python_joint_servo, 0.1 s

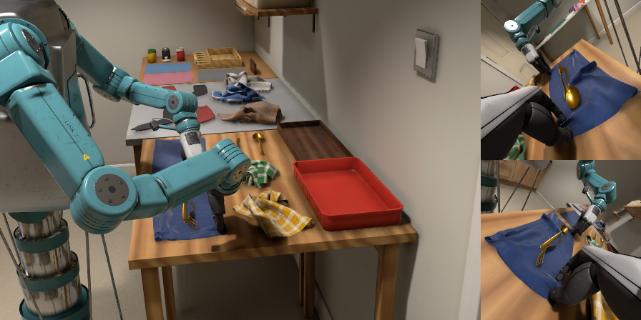R joints 33 34 -43 93 74 -71 -59, 418 -141 16, 1 0 -100, 0 100 0, 7, tips 15 31 125, 16 63 126, 7 44 74. L joints 35 41 -56 105 65 -56 -32, 390 112 15, 0 0 -100, -23 97 0, 6, tips 15 -31 124, 15 -60 125, 7 -44 74. Torso joints 342. Base. Camera 277 -1233 603, 17 92 -37, 98 -19 -3
right.servo_j([0.583, 0.599, -0.750, 1.618, 1.294, -1.232, -1.030])
right.gripper.move(0.007)
right.move_thumb(0.015, 0.031, 0.125)
right.move_index(0.016, 0.063, 0.126)
right.move_middle(0.007, 0.044, 0.074)
left.servo_j([0.614, 0.712, -0.984, 1.829, 1.134, -0.973, -0.553])
left.gripper.move(0.006)
left.move_thumb(0.015, -0.031, 0.124)
left.move_index(0.015, -0.060, 0.125)
left.move_middle(0.007, -0.044, 0.074)
torso.move(0.342)
base.move(0.000, 0.000, 0.000)

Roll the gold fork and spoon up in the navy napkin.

right.servo_j([0.582, 0.593, -0.754, 1.608, 1.289, -1.229, -1.034])
right.gripper.move(0.000)
right.move_thumb(0.015, 0.036, 0.125)
right.move_index(0.017, 0.055, 0.126)
right.move_middle(0.006, 0.044, 0.073)
left.servo_j([0.615, 0.706, -0.987, 1.821, 1.131, -0.973, -0.553])
left.gripper.move(0.000)
left.move_thumb(0.015, -0.035, 0.125)
left.move_index(0.016, -0.055, 0.125)
